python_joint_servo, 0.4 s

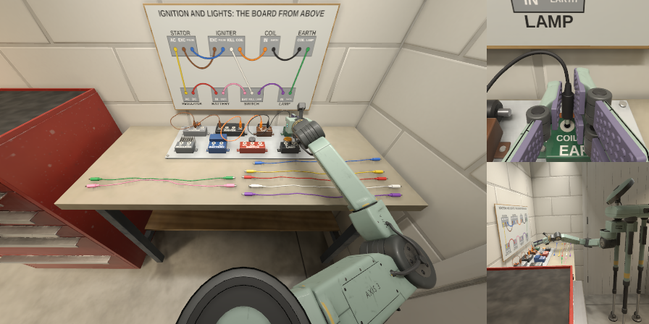R joints 75 75 -74 105 -139 45 37, 909 -212 81, 96 -1 -29, -1 -100 0, 11. Torso joints 487. Base. Head 0 43. Camera 239 0 441, 73 0 -68, 0 -100 0
arm.servo_j([1.303, 1.309, -1.285, 1.829, -2.419, 0.780, 0.647])
arm.gripper.move(0.011)
torso.move(0.487)
base.move(0.000, 0.000, 0.000)
head.move(0.001, 0.750)

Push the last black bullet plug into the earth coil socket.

arm.servo_j([1.301, 1.340, -1.292, 1.820, -2.357, 0.817, 0.630])
arm.gripper.move(0.008)
